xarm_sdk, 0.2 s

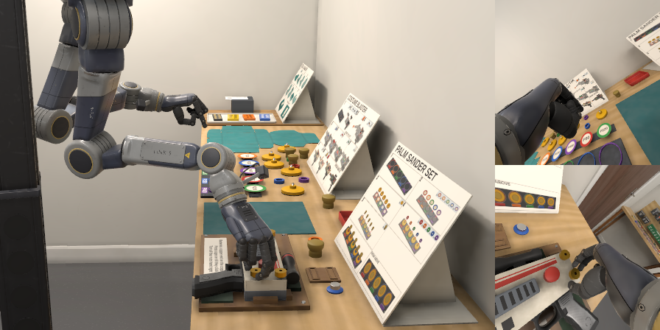R 344 -409 65, 0 1 -100, 35 -94 -1, 29, tips 15 25 124, 24 69 125, 6 69 125, -10 41 65, -22 39 59. L 409 277 220, 62 -16 -76, -74 20 -64, 0, tips 21 -44 80, 17 -48 124, 6 -44 74, -10 -40 66, -22 -39 59. Base. Camera -38 -1516 614, 30 91 -27, 95 -31 1
right.set_servo_cartesian([344.3, -408.6, 65.2, -179.5, -0.3, 20.6])
right.set_gripper_position(260)
right.move_thumb(15.3, 24.5, 124.0)
right.move_index(24.1, 69.0, 125.1)
right.move_middle(6.2, 68.9, 125.5)
right.move_ring(-9.8, 40.6, 65.4)
right.move_little(-21.7, 39.1, 58.8)
left.set_servo_cartesian([408.5, 277.0, 219.7, -139.8, 0.3, -105.0])
left.set_gripper_position(0)
left.move_thumb(21.3, -44.4, 80.2)
left.move_index(17.2, -47.8, 124.4)
left.move_middle(6.0, -43.7, 74.4)
left.move_ring(-9.8, -40.1, 65.9)
left.move_little(-22.4, -38.6, 59.5)
base.move(0.0, 0.0, 0.0)

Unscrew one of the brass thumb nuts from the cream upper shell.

right.set_servo_cartesian([345.0, -409.2, 64.9, -179.6, -0.2, -1.4])
right.set_gripper_position(195)
right.move_thumb(15.2, 28.0, 124.0)
right.move_index(24.1, 65.5, 125.0)
right.move_middle(6.2, 63.9, 124.6)
right.move_ring(-9.8, 40.7, 64.9)
right.move_little(-21.6, 39.2, 58.8)
left.set_servo_cartesian([408.4, 276.7, 219.9, -139.9, 0.3, -105.0])
left.move_thumb(20.9, -44.3, 80.8)
left.move_index(17.2, -48.3, 124.6)
left.move_middle(6.2, -43.7, 74.5)
left.move_ring(-9.8, -40.1, 65.8)
left.move_little(-22.4, -38.7, 59.7)
base.move(-0.1, 0.0, 0.0)
